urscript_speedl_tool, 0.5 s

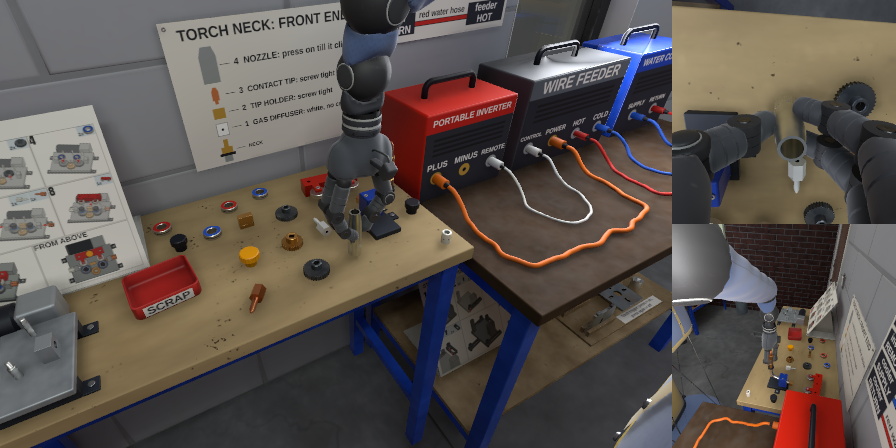R 23 429 564, -4 100 -3, -89 -5 -46, 11, tips 0 -17 175, 15 17 178, -15 17 178. Base. Camera 1320, -2 60 80, 100 3 0

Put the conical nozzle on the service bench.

speedl(in_tool([-0.001, -0.001, 0.014, 0.00, 0.00, 0.00]), a=5)
rq_move(224)
set_thumb([0.000, -0.076, 0.038])
set_index([0.000, 0.062, 0.024])
set_middle([0.000, 0.062, 0.024])
set_base([0.000, 0.000, 0.000])
